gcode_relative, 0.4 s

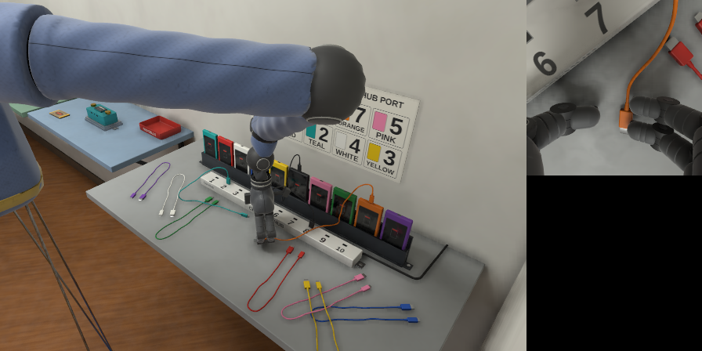R 661 -298 864, -1 -6 -100, -56 -83 5, 30, tips 0 -27 158, 15 25 160, -15 26 160. Base. Camera 39 -950 1661, 58 61 -54, 73 -69 1

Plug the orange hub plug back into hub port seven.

G91 G1 X-2.0 Y-2.2 Z-5.5 A0.0 B0.0 C0.0 S29.4
